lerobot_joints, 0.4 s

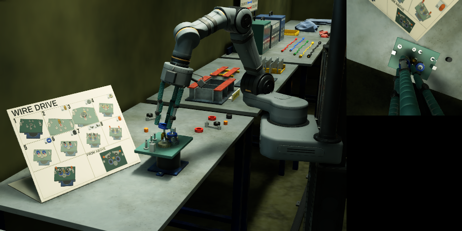R joints 41 -90 20 87 -23 68 -18, 480 219 178, 22 15 -96, 77 -64 7, 36. Torso joints 717. Base. Camera 181 1736 699, 17 -94 -31, -98 -18 1
{"j1.pos": 40.7, "j2.pos": -90.3, "j3.pos": 20.4, "j4.pos": 87.4, "j5.pos": -23.2, "j6.pos": 67.6, "j7.pos": -17.6, "grip.pos": 28, "t1.pos": 716.8, "forward.pos": 0.0, "left.pos": 0.0, "turn_left.pos": 0.0}

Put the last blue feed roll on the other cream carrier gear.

{"j1.pos": 43.1, "j2.pos": -92.5, "j3.pos": 23.5, "j4.pos": 91.3, "j5.pos": -20.0, "j6.pos": 59.2, "j7.pos": -15.2, "grip.pos": 22, "t1.pos": 716.8, "forward.pos": 0.0, "left.pos": -0.1, "turn_left.pos": 0.0}
